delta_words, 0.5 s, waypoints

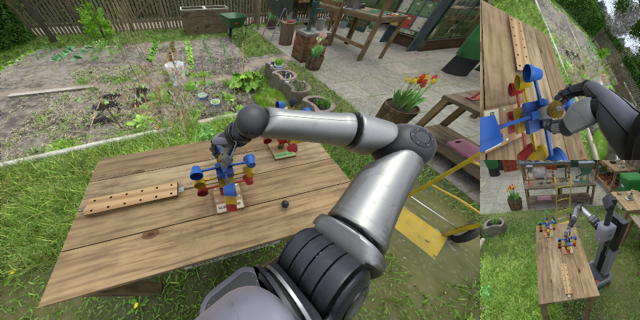R -54 385 331, 1 100 -2, -76 2 65, 37, tips 13 15 104, 20 64 105, 6 64 105, -8 34 55. Base. Head -33 50. Camera 645, 0 77 64, 100 0 0

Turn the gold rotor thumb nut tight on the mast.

R up 1 away 2 ccw 73 tipleft 1 open 1t500500500i500500500m500500500r500500499 B500500500 E501500
